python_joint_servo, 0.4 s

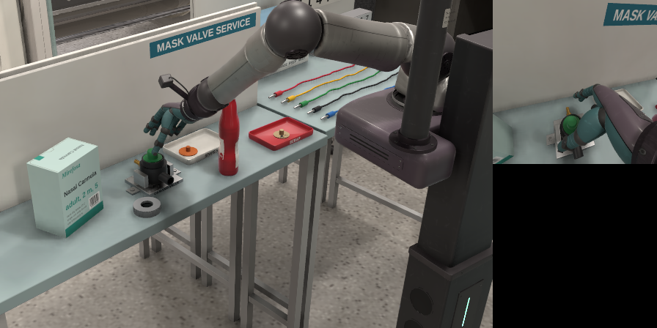R joints -84 73 -51 98 -26 -13 138, 517 401 1017, 21 52 -83, 93 -38 0, 94, tips 15 -9 124, 24 100 126, 6 101 125, -10 40 66, -21 39 59. Torso joints 889. Base. Camera -785 1077 1784, 70 -51 -50, -58 -81 3
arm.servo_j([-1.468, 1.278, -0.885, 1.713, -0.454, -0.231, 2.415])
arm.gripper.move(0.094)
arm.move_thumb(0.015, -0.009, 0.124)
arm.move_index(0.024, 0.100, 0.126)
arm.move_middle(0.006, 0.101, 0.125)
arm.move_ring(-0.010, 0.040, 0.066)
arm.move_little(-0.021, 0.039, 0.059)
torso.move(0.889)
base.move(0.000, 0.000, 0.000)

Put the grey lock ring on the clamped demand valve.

arm.servo_j([-1.494, 1.239, -0.859, 1.710, -0.553, -0.201, 2.337])
arm.gripper.move(0.074)
arm.move_thumb(0.015, 0.004, 0.124)
arm.move_index(0.024, 0.091, 0.125)
arm.move_middle(0.006, 0.090, 0.125)
arm.move_ring(-0.010, 0.040, 0.065)
